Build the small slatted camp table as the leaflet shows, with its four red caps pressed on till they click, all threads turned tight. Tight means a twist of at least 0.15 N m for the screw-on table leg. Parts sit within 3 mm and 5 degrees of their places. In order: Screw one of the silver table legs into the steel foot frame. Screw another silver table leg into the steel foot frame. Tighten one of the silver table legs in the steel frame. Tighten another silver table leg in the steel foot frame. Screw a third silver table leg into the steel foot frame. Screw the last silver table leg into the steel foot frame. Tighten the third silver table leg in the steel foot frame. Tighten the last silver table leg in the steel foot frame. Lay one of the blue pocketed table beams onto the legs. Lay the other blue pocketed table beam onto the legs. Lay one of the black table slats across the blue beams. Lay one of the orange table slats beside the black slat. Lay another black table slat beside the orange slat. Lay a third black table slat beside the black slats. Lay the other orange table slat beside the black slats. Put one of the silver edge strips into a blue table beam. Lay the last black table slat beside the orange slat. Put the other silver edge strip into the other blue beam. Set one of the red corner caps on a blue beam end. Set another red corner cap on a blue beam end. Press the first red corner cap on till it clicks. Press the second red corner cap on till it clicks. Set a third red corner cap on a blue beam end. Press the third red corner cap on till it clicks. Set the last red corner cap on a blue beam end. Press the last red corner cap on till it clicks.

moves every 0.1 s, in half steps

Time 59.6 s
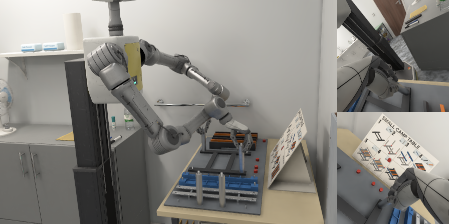C513 R578640628500600501598500480004t517540633i523552631m505570637r488561632e491607570 L542641707500600500595500532011t517462633i526440633m505429636r489436631e512550764

Rt500501500i501501500m498500500r500501499 Lt500501500i499497501m500501500
R499502488t500500499m497500499 Lt500501500m499500500r500499500
Ri500502500m499500499r500501500 Li500497501m500499500r500498500
Rt500500499m499500499r500502500 Lt500500499i500498500
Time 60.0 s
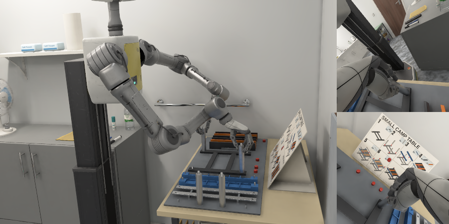C513 R578640628500600501598500480007t517539632i523553631m502572636r488562631e491607570 L542641707500600500595500532017t516466634i526436634m505428636r489435631e512550764

Rt500498500i501505501m499503500r500504500 Lt500501499i500496500m500497500r500496500
Rt499492501i501514503m500506500r500509500 Lt499507500i500491500m501494500r500491500
Rt497485502i502524504m503509500r500512500 Lt498512501i500485501m501491500r500488500
Rt497482501i502531504m503508499r501508500 L497498497t498512501i499488501r500490500
